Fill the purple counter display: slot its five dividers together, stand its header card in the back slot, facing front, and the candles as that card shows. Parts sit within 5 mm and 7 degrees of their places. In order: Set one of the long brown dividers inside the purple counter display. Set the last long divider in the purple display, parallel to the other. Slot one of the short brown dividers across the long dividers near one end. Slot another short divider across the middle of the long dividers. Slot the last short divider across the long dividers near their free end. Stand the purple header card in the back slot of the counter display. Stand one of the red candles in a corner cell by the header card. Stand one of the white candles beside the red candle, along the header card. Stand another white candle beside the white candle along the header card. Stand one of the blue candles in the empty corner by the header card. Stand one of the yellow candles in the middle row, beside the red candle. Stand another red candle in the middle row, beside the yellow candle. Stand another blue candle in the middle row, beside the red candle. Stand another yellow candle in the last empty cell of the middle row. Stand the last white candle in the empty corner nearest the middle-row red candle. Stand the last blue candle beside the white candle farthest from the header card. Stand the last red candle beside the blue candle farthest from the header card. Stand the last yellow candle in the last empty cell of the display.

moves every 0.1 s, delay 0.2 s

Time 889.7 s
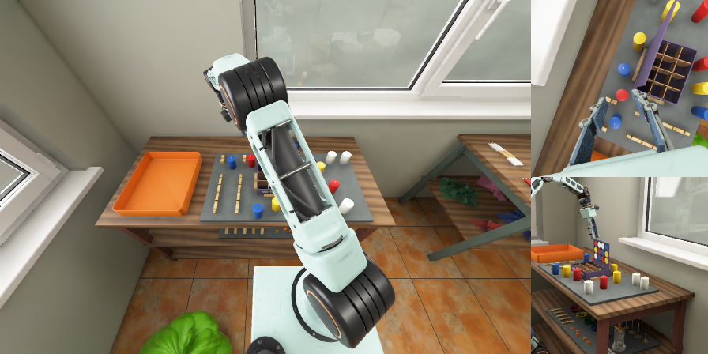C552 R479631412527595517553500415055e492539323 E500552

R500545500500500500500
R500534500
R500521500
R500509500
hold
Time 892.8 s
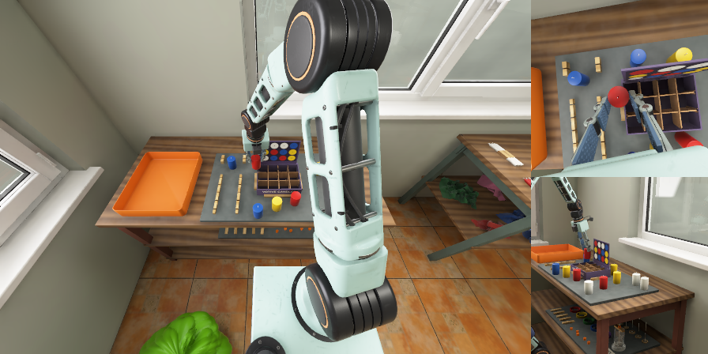C552 R491642392492595530596499527042e524516313 E500552

R518500508500477500500
R511508505500486500500
R505514503500493500500
R501511501
hold
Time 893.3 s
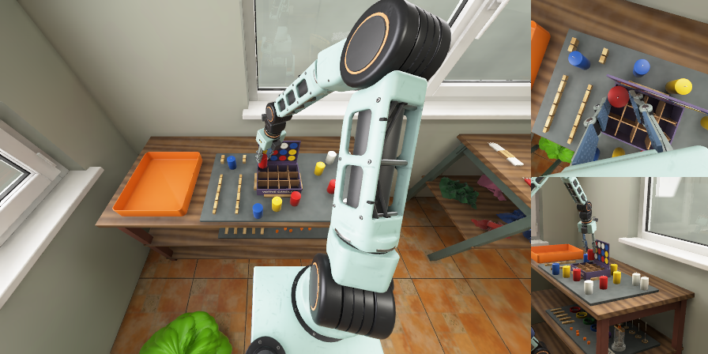C552 R499645395482595525581500559042e540521318 E500552

R500500500
hold
hold
hold
R500503500
R499506500
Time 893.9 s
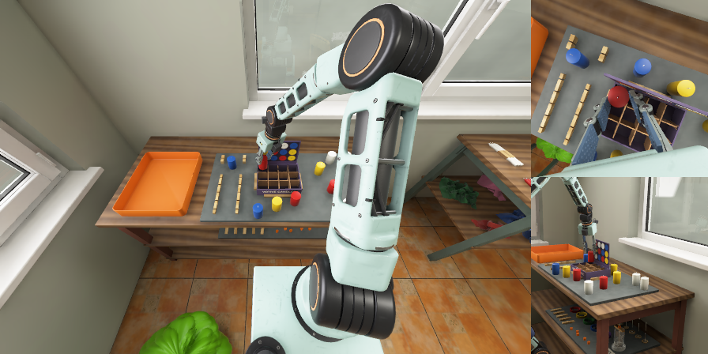C552 R499646395482595525581499559042e540521319 E500552

R499510500
R500514500
R500520500
R500524499
R500522500
